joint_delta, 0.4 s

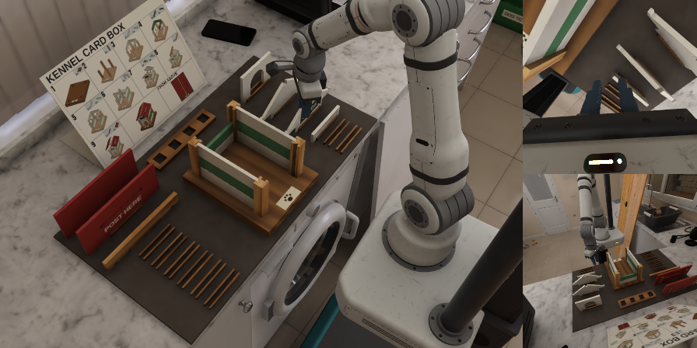R joints 22 18 121 1 41 -66, 458 -159 160, 0 1 -100, 68 -73 0, 24. Torso joints 607. Base. Camera 25 716 1213, 32 -49 -81, -84 -54 0

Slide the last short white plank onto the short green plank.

R589581494495428098500 B500500500
